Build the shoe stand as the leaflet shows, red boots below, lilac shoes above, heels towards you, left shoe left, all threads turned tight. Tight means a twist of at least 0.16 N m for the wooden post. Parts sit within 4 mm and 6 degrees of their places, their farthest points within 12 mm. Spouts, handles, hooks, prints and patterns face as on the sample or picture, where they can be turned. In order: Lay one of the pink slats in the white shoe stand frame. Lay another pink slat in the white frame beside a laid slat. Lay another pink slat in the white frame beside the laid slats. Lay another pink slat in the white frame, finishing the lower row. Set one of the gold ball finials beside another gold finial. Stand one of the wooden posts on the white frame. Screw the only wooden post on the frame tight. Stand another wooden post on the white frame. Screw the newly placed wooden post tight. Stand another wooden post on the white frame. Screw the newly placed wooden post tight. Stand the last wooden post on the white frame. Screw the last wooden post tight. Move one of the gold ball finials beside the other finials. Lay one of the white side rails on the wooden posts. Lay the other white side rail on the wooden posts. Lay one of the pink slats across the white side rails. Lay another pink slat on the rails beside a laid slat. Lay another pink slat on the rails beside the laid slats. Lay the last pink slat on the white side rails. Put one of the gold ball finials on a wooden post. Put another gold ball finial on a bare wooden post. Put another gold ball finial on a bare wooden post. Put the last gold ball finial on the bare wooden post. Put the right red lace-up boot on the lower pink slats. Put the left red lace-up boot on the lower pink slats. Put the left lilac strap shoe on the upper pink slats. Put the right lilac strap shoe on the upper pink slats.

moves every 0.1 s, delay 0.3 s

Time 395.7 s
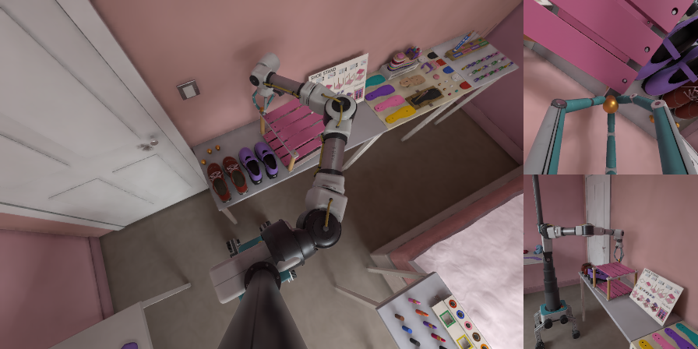C570 R503732431492600504419496441024t500482698i515509698m483511699e566646357

R499499498t500499500i501500500m499500500
Rt500499500i501501500m499501500
Rt500498500i501501500m499501500
Rt500498500i502501500m498501500
Rt500495500i505503500m496502500
Rt500495500i505503500
Rt500496501i504502501
R500494498t500497501i503502501m498501500
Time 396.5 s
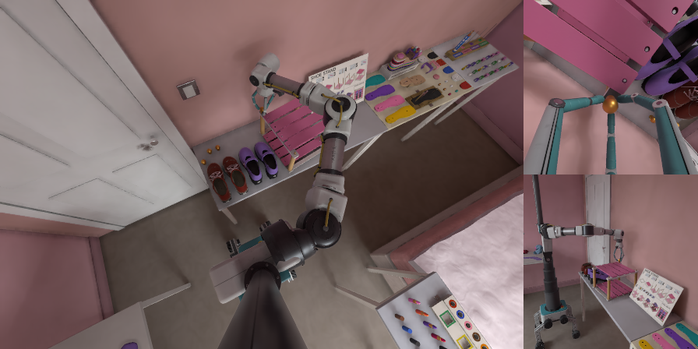C570 R503732431492600503419496441033t500477699i519511699m479513699e566646357

R501485498m498500500
R501474498501501500500e503488497
R501466497501503501500
R496465494503507501500
R487470491504511502500
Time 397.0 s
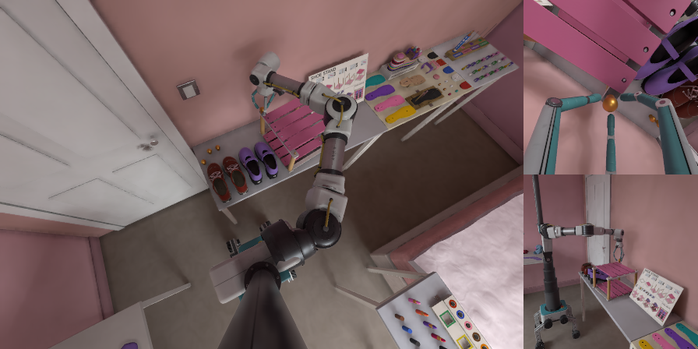C570 R503730431492600504419495441043t500472699i524514700m476514699e567646356

R474483486505514503500
R461501481505515503500
R452520477505515504500e490505504
R447534475504514504500e483508506
R446541475504513504500
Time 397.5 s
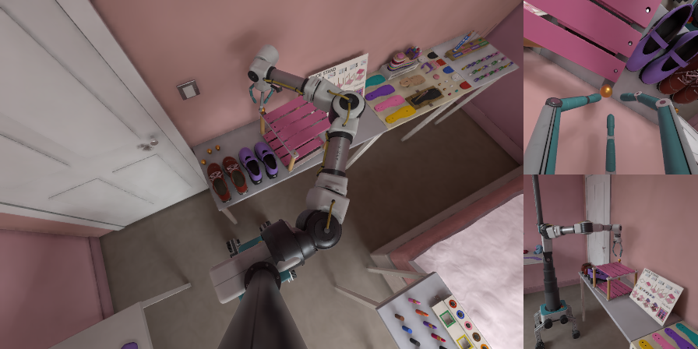C570 R496720428490599510412496454043t500472699i524514700m475514699e569640355

R446544475504512504500
R447546475504512504500
R447546475505513505500
R447547475505513505500e467525507
R447547474504513505500e463526506
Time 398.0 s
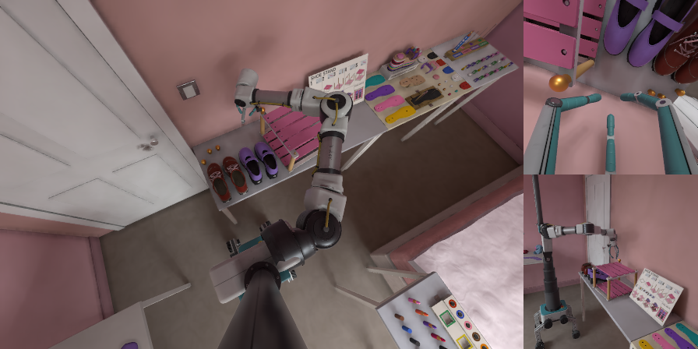C570 R475736419488598518405494471043t500472699i524514700m475514699e560645358

R447547474504513505500e461527504
R447546475504513506500
R447546475504512506500
R448546476504512506500
R452545478504511506500
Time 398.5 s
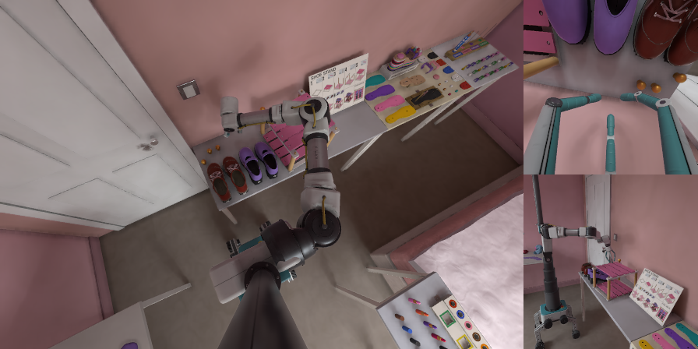C570 R453756410486595526401489489043t500472699i524514700m475514699e545655360

R460542481504509505500e464534493
R472536486503507504500
R485527492
R494518496
hold
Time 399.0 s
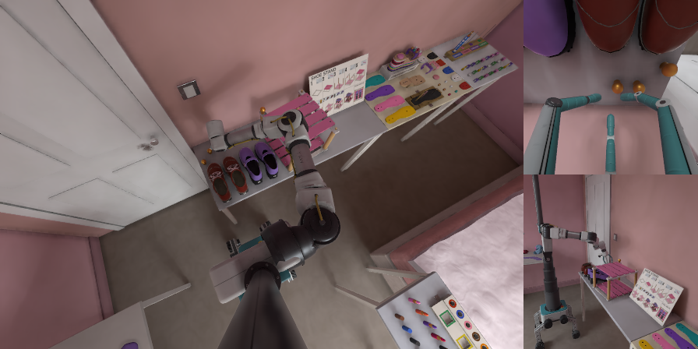C570 R436774402484593533402482502043t500472699i524514700m475514699e529669359

hold
hold
hold
R499507500
R498514500
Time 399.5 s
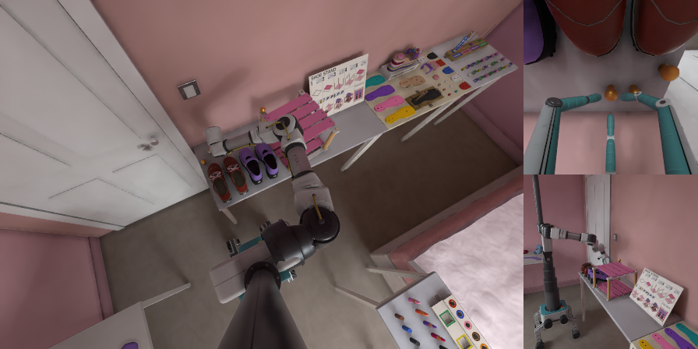C570 R434779402483593534402481504043t500472699i524514700m475514699e527673358

R498518500500499500500
R498517500
R499514500
R499512499
R499507499500500500500
hold
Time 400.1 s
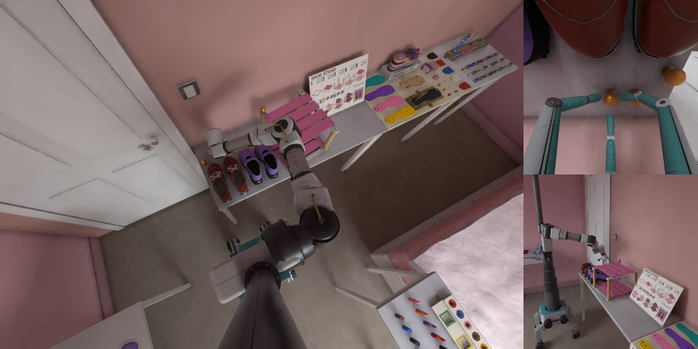C570 R434785402483593534402481503043t500472699i524514700m475514699e526677357

hold
hold
Rt500503500i497498500m502499500
Rt500508500i492495500m507496500
Rt500503500i499499500m502499500
Rt500505499i493496498m507496498
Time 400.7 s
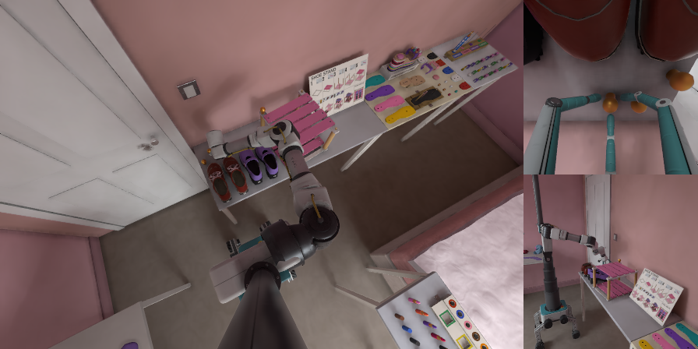C570 R433788403483593534402481503042t500473699i524514700m476514699e525679356

Rt500502500i498499500m502499500
Rt500504500i496498500m503498500
Rt500502500i498499500m502499500
Rt500507498i491494497m509495497
Rt500512496i485491494m516491494
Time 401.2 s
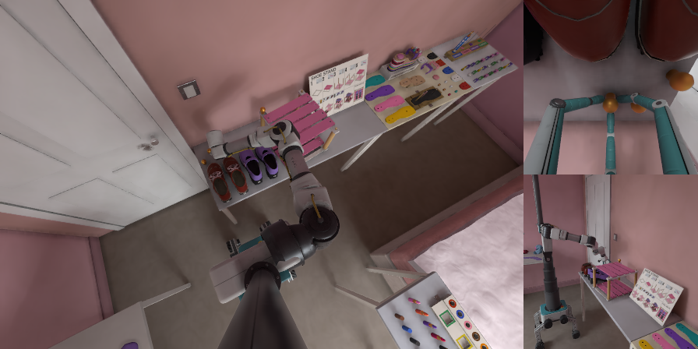C570 R433787402483593534402481503029t500479700i518510700m481511699e525679356

Rt500512496i484490494m516490494
Ri484491494
hold
hold
R500491499
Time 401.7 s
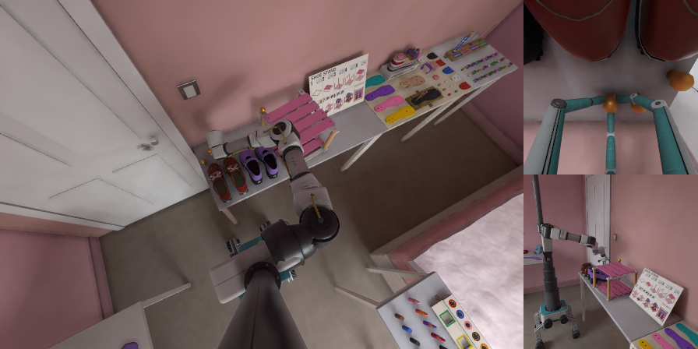C570 R433788403483593534402481503026t500481699i516509699m483510699e525679356

R500483499e500488504
R500474499e504483505
R499467499
R499455498
R499443499
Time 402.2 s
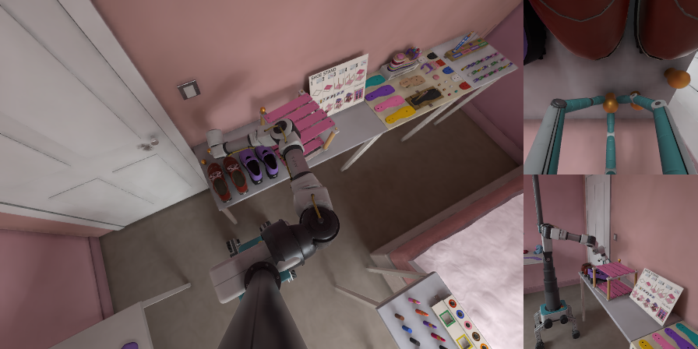C570 R433785402483593534402481503026t500481699i516510699m483510699e525677356

R500433499e511461507
R500428499e510459506
R504426501500500499500e514456504
R509427503
R519430509
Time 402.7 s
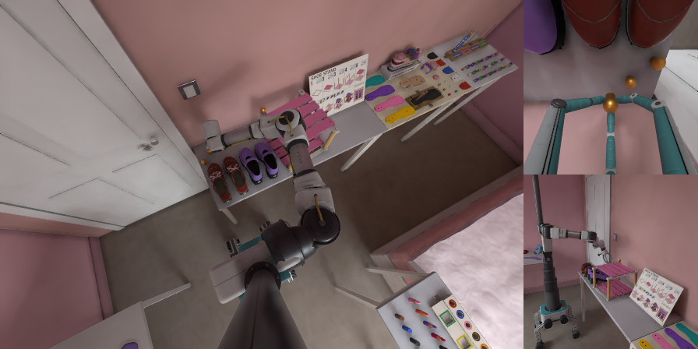C570 R433761403483593534402481503026t500481699i516510699m483510699e530662360

R529436514
R541446520e541471499
R550456524
R557468528
R561477530
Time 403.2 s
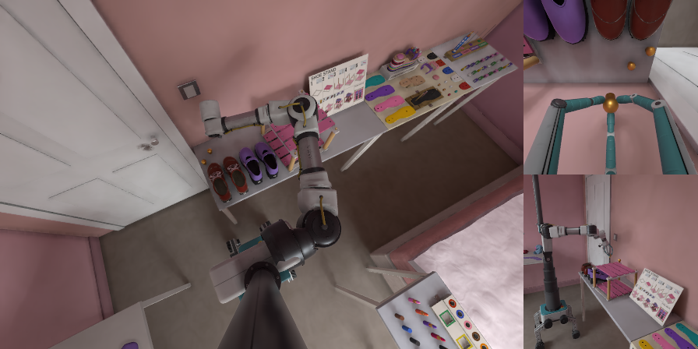C570 R440736406483593534402481503026t500481699i516510699m483510699e538650361

R563484531e547496493
R564487532e546496491
R564488531
R564488531
R564488531
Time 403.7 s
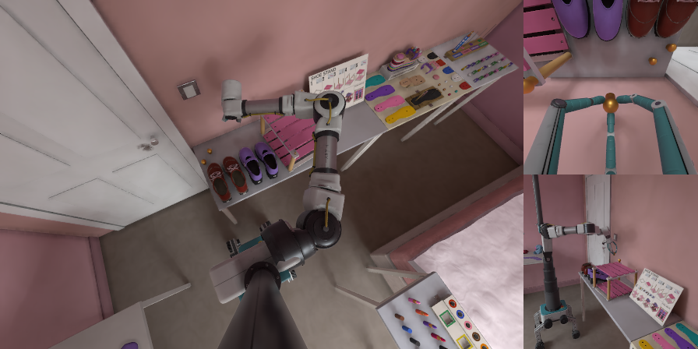C570 R466725420483593533402481503026t500481699i516510699m483510699e561643358

R564488532e535501488
R565488532e532501488
R565489532e529501488
R565489532e524502490
R564488532e521501490
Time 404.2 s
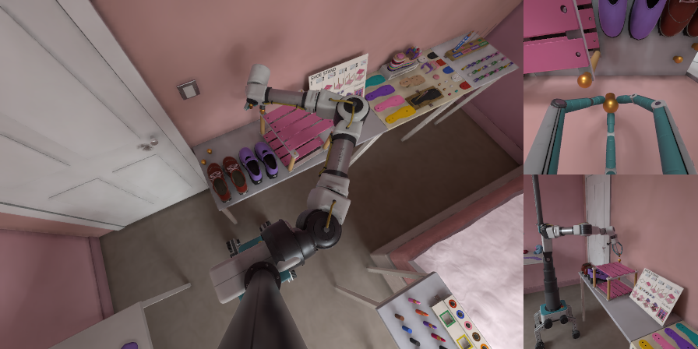C570 R490721432483593533402481503026t500481699i516510699m483510699e574643354

R564488531500501499500
R564488531i484492494
R564488531
R564489531
R565489531e501501499
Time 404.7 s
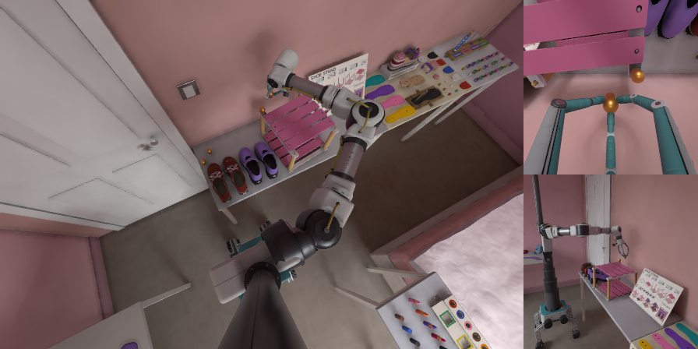C570 R519716447484593533402482503026t500481699i516510699m483510699e586643349

R565490531e495502503
R562492530e489500505
R558496528
R546502522
R532508515
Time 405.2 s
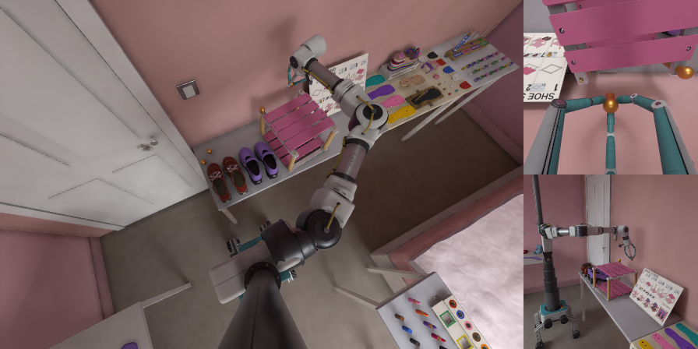C570 R545713461484593533402482504025t500481699i516510699m482510699e586644349

R517515507
R508518501501500499500
R502516498
R500510497
R499505497t500510497m516491494
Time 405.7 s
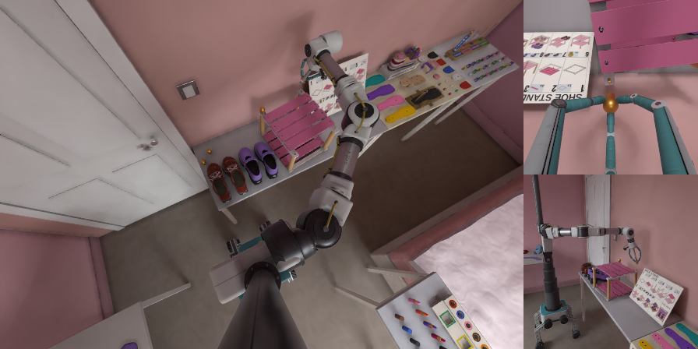C570 R558717468484593533402482504025t500481699i516510699m482510699e582646351

R499502497
hold
hold
hold
hold
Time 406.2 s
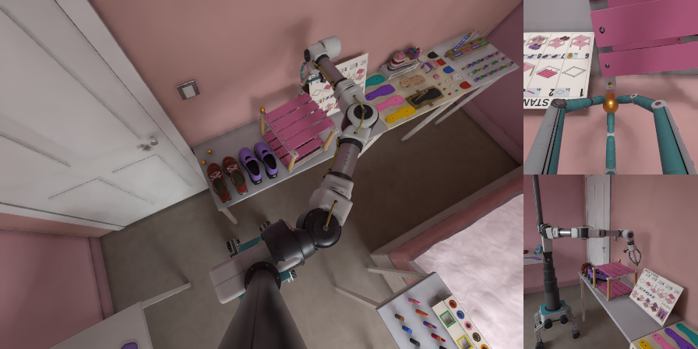C570 R558721468484593533402482503025t500481699i516510699m483510699e582648351

hold
R499498497
R498497497
hold
hold
R499498497
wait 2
R500505496
R500511496
R501516496
R500517496
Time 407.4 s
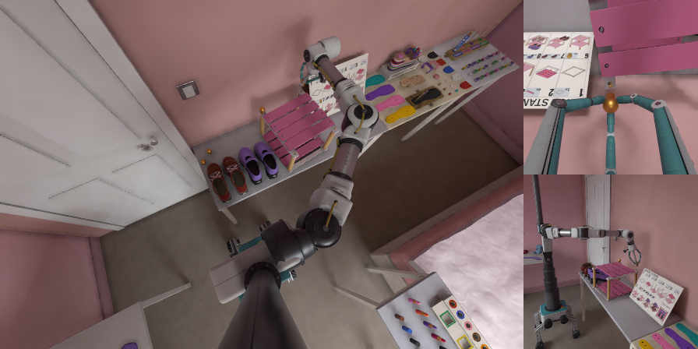C570 R558720468484593534402482503025t500481699i516510699m483510699e583648350

R500515496
R499513496
R499510497
R499510497i485490494m517492494
R499510497
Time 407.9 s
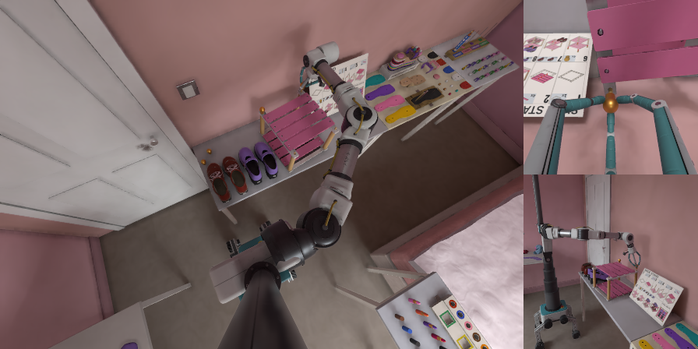C570 R559727467484593534402482504025t500481699i516510699m483510699e583651350

R499510497
R500506497
Ri483492494m515490495
hold
hold
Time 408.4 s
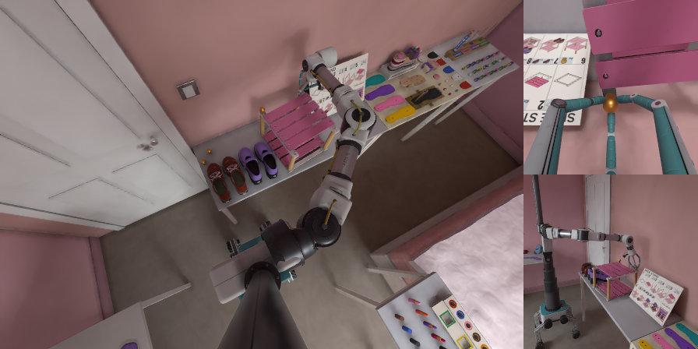C570 R558732467484593534402482503025t500481699i516509699m483511698e583653350

Rt500508498i488493496m512493496
R499499497t500503499i496498499m504498499
Rt500499500i501500500m500501500
Rt500499500m499501500
Rt500498500i502501500m499501500
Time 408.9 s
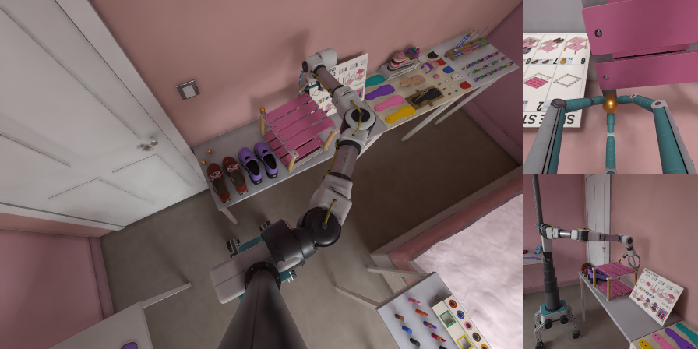C570 R559732467484593534402482503026t500481699i516510699m482510699e583653351

Rt500498500i502501500m499501500
Rt500495500i505503500m496502500
Ri505503500m496502500
Rt500496500m497501500
R500493496t500497500i503501500m499501500e497496501
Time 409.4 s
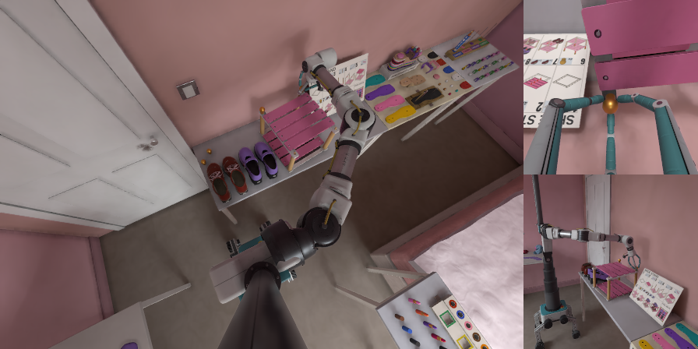C570 R558733467484593534402482503034t500477699i519512699m479512699e583653351

R502485493
R503475490
R502467490499500500500
R495463488
R482459487498500499500
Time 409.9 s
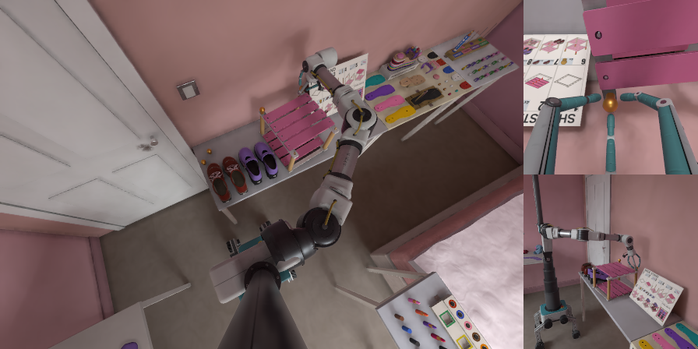C570 R559731466484593534402482504043t500472699i524514699m476514699e584652350

R466463481497500499500m499500500
R451470475497500498500e496487501
R441482470497500499500e495487502
R436493467497500499500
R434500466497500499500
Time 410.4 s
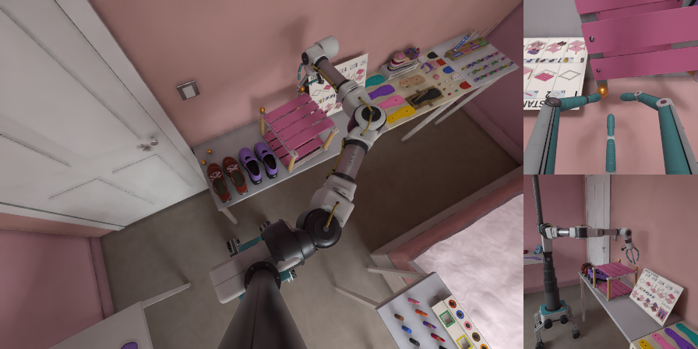C570 R553717461485594531402483504043t500472699i524514699m476514699e587647348

R433504466497500499500
R433505466497500499500
R433506466497500499500e480496509
R434506466497499499500
R434506467
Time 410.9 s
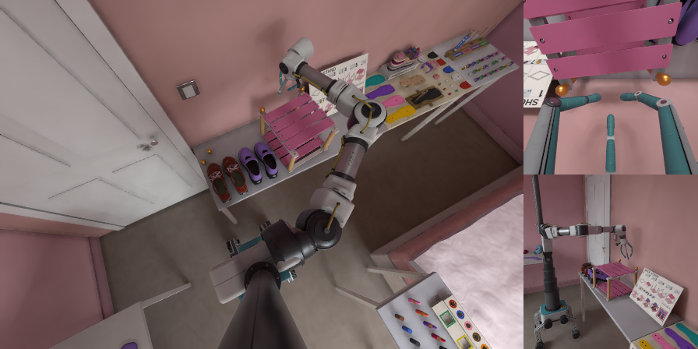C570 R525715447487595527401485505043t500472699i524514699m475514699e584642349

R434506467497500499500
R434507467497500499500e467499512
R434507466497500499500e462497513
R434506466497500499500e461496511
R434506466e459499511
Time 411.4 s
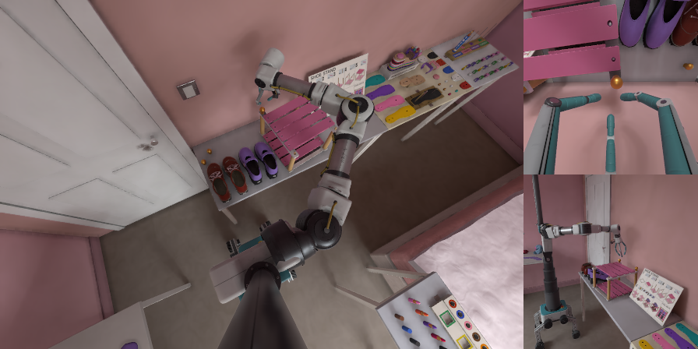C570 R498718434489597524401487505043t500472699i524514699m475514699e573641354

R434506466498500499500e456500510
R433507466497500499500e454501508
R433506467e451501507
R433506467497499499500e447501505
R434506467e447503503
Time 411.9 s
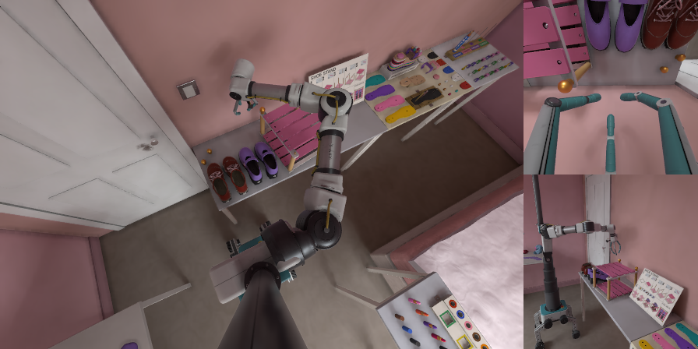C570 R471722421491598520401489506043t500472699i524514699m475514699e556639358

R434507467497500499500e445504500
R435510467497500499500e444509498
R436515468497500499500e442510495
R439524469497500499500
R446536472497500499500
